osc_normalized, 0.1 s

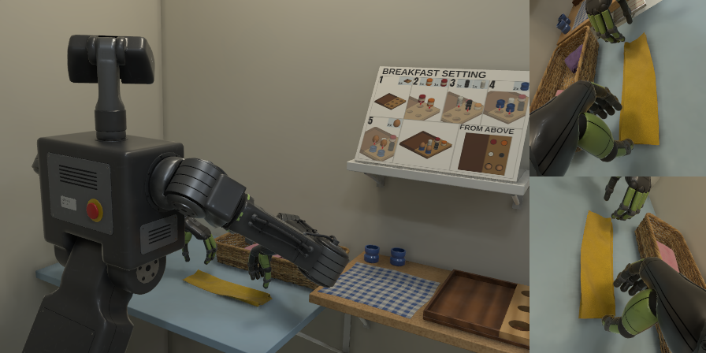R 464 -96 69, -1 1 -100, 44 90 1, 48, tips 15 15 124, 21 78 125, 4 78 125, -13 78 122, -28 81 109. L 473 152 70, -2 -1 -100, -38 92 0, 49, tips 15 -15 124, 21 -78 125, 4 -79 125, -12 -79 122, -27 -81 109. Base. Camera -708 -872 707, 81 53 -23, 55 -83 2

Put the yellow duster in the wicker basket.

[-0.008, -0.003, -0.044, 0.005, -0.020, 0.068, 0.00, 0.000, 0.000, 0.000, 0.000, 0.000, 0.000, 0.000, 0.000, 0.000, 0.000, 0.000, 0.000, 0.000, 0.000, 0.000, -0.005, 0.001, -0.047, -0.007, -0.024, -0.077, -0.02, 0.000, 0.000, 0.000, 0.000, 0.000, 0.000, 0.000, 0.000, 0.000, 0.000, 0.000, 0.000, 0.000, 0.000, 0.000, 0.000, 0.000, 0.000]
